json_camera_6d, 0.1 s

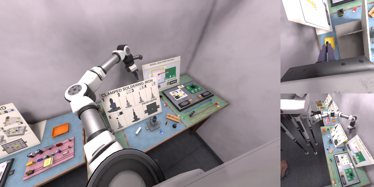R -32 -143 751, 32 54 78, 44 64 -63, 5. Base. Camera 682, 0 -70 -71
{"arm": {"position": [-0.032, -0.143, 0.751], "rotation": [0.840, -0.542, 0.034, 0.439, 0.641, -0.629], "gripper": 0.005}, "base": [0.000, 0.000, 0.000]}

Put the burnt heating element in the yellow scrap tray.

{"arm": {"position": [-0.033, -0.106, 0.789], "rotation": [0.840, -0.542, 0.034, 0.440, 0.642, -0.628], "gripper": 0.000}, "base": [0.000, 0.000, 0.000]}
